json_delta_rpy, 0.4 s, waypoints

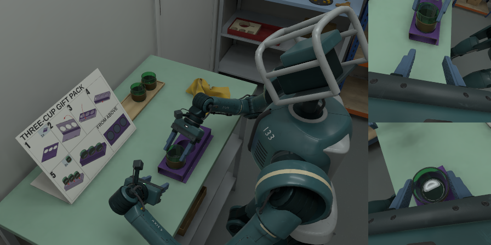R 416 -64 942, 36 63 -68, 87 -49 0, 67. L 435 102 975, -21 -78 -59, -97 25 1, 55. Base. Camera 206 772 1914, 15 -71 -69, -98 -21 0

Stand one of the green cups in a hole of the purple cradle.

{"right": {"position": {"x": 0.2, "y": -0.5, "z": -3.0}, "rotation": {"roll": -0.1, "pitch": 0.0, "yaw": -0.6}, "grip": 0.52}, "left": {"position": {"x": 0.0, "y": -0.1, "z": -0.2}}, "base": {"forward": -0.6, "left": 0.2, "turn_left": 0.0}}
